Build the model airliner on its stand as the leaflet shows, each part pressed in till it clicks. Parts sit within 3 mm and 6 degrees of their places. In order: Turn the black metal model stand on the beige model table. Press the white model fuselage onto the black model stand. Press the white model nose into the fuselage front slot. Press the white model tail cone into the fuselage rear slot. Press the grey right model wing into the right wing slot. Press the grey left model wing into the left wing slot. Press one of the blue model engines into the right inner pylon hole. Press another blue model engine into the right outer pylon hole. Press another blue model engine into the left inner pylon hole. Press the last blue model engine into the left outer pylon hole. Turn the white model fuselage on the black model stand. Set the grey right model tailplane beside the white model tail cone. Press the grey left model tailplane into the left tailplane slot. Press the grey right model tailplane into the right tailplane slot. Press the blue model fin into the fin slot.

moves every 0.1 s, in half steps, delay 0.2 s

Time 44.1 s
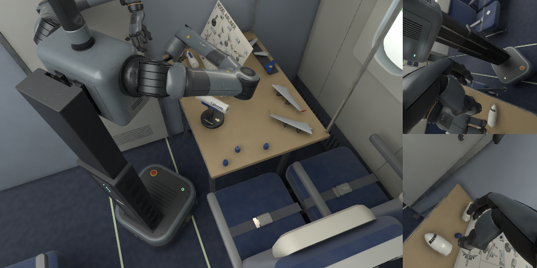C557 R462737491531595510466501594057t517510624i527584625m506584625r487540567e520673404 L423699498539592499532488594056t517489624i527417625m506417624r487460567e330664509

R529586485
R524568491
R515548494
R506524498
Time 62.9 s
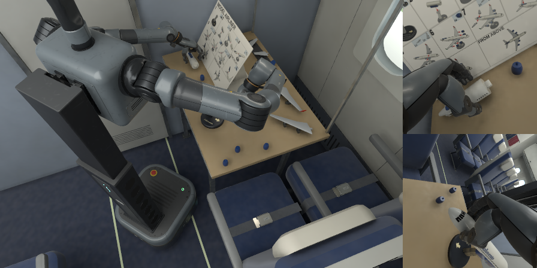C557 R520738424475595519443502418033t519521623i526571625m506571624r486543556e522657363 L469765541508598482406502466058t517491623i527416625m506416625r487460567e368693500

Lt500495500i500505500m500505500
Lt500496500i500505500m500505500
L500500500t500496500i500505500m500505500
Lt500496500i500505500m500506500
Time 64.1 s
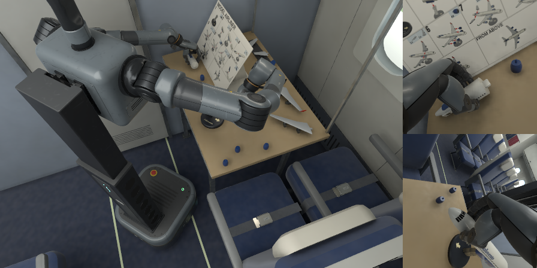C557 R520738424475595519443502418033t519521623i526571625m506571624r486543556e522657363 L469765541508598482406502466034t516480623i526429624m506430624r487460565e368693500

L500460500m500529486r500500497e486484514
L502466499i497531488r500500497
L500480500
L502492499t509446470r500500497
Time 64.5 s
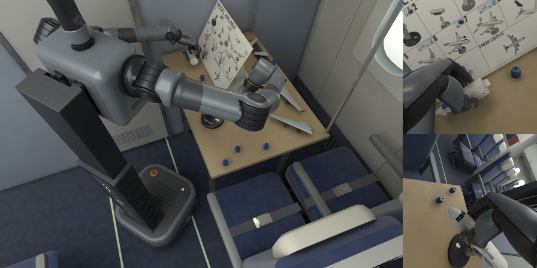C557 R520738424475595519443502418033t519521623i526571625m506571624r486543556e522657363 L469757541508598482406502466033t516479623i526429625m506429624r487460561e365690503

hold
hold
L502486482495500510500r500499499
L505472460491500522500
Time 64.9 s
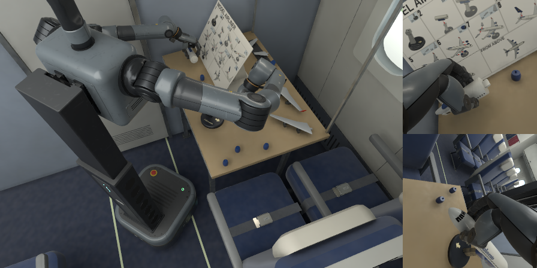C557 R520738424475595519443502418033t519521623i526571625m506571624r486543556e522657363 L469756541508598482406502466033t516478623i526429625m506429624r487460558e364690503

L505464432491496529500
L502466408495490532500r500499499
L499466394500486530500
L496466391505486526500
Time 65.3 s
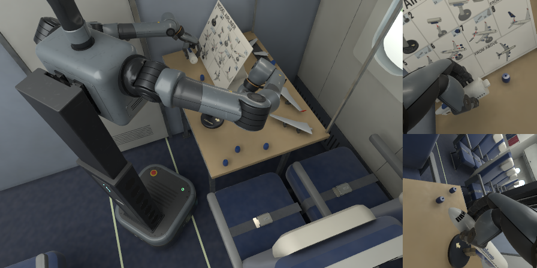C557 R520738424475595519443502418033t519521623i526571625m506571624r486543556e522657363 L469749527490597476409482464033t516478623i526429625m506429624r487459558e366688504

L492468390509482520500
L491468388513480517500
L490466386515476512500e513514489
L490466386519474506500
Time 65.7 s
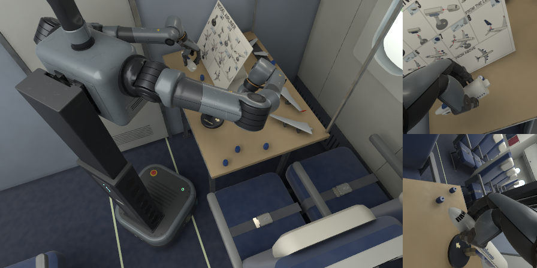C557 R520738424475595519443502418033t519521623i526571625m506571624r486543556e522657363 L467742504478595480418471451033t516478623i526429625m506429624r487458557e367690502

L490468386521472499500
L492472386520470491500
L497482393522468484500
L503492403520470478500
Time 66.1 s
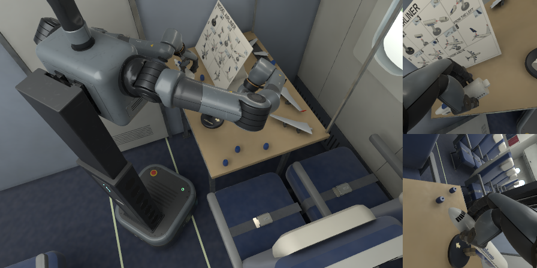C557 R520738424475595519443502418033t519521623i526571625m506571624r486543556e522657363 L465736480482598490430480431033t516478623i526429625m506429624r487458557e371696497

L510506428515476477500e525524463
L515514454508484482500e520514473
L511512479504492492500t511446470r500499500
hold
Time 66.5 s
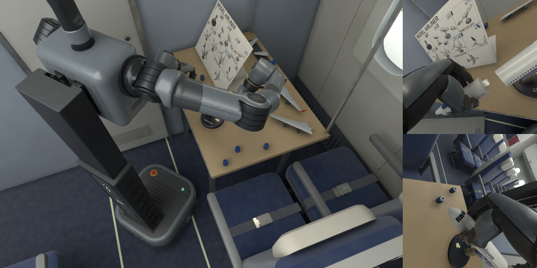C557 R520738424475595519443502418033t519521623i526571625m506571624r486543556e522657363 L467736465498600500443499418033t516478623i526429625m506429624r487458557e377701489

L502500499500500500500
hold
hold
L504504499501506502500
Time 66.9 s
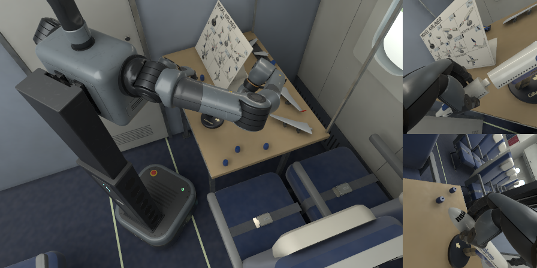C557 R520738424475595519443502418033t519521623i526572625m506571624r486543556e522657363 L468737464499600501444500417033t518479623i526429625m506430624r486457557e377702488

L506510498503510501500
hold
Rt510555468 L502502499501502502500
hold
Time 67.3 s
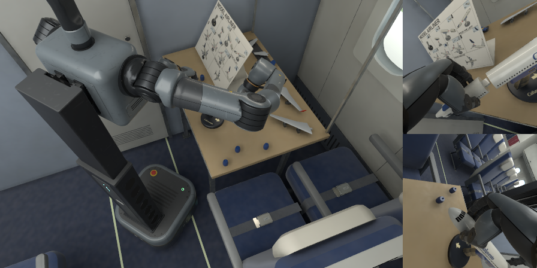C557 R520738424475595519443502418033t519521623i526572625m506571624r486543556e522657363 L469738464498600502440500420033t519479623i526429625m506430624r486457557e377701489

hold
hold
hold
L504500499500504500500t507446470m500528487
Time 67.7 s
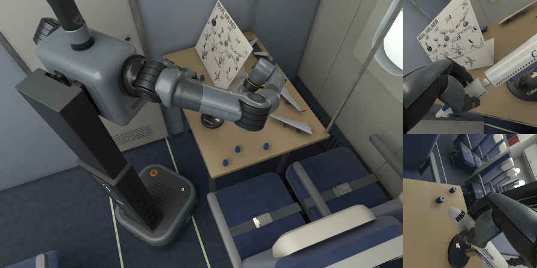C557 R520738424475595519444502417033t520521623i526572625m506571624r486543556e522657363 L469738464497600502440500420033t519479623i526429625m506430624r486457557e378701489

L508500497498508501500
L511500494
L514498493
L516498490
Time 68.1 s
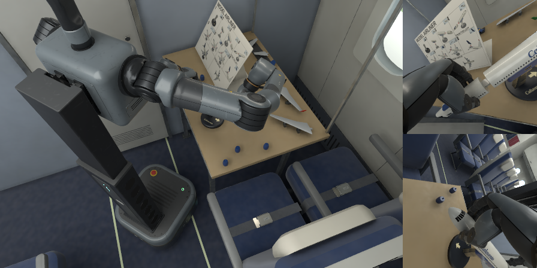C557 R520738424475595519444502417033t520521623i526572625m506571624r486543556e522657363 L470738464497600501437499422033t518479623i526429625m506430624r486457557e378701489

L514500491
L508500493
hold
hold
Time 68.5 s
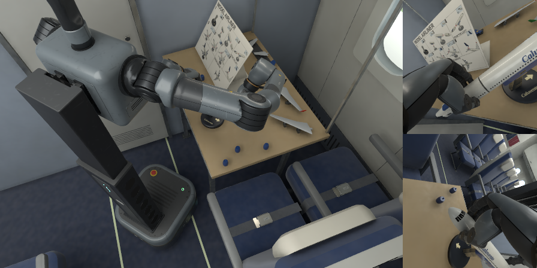C557 R520738424475595519444502417033t520521623i526572625m506571624r486543556e522657363 L472738462497600501437499422033t518479623i526429625m506430624r486457557e381701488

R499500503 L506500493503498501500
R496500506 L511498490
R495500508 L514498486501498502500
R491500512 L515498484
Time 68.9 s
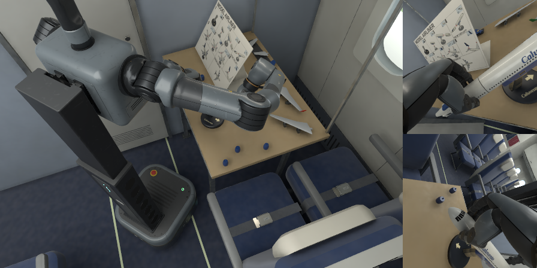C557 R520738424476595519444502417033t521522623i526572625m506571624r486543556e522657363 L473738462496600503439500421033t516479623i526429625m506430624r486457557e382701487

R488500513 L515500484
R486500514 L517500481t509446470m500529485
R487500516t503554469 L518498479
L517498477
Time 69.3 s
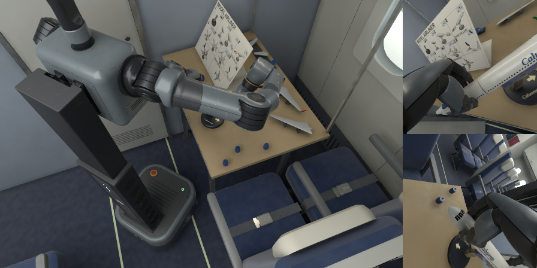C557 R519738424477596518444502417033t523522623i526572625m506571624r486543556e522657363 L473739462495600503441500420033t512478623i526429625m506429625r486457557e384701486

R488502515
L512496481497506497500
R493500511 L508496486
R500500506 L501496491
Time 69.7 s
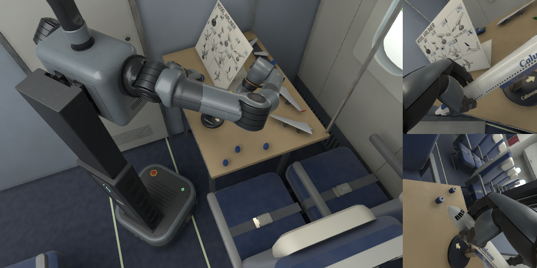C557 R519738424477596518443502418033t522522623i526572625m506571624r486543556e522657363 L474739461495600504441500419033t511478623i526429625m506428625r486457557e384701486

R504502501 L496496495
R508500497 L494498500e491494512
R508500497 L494498502
R507500495 L495498504
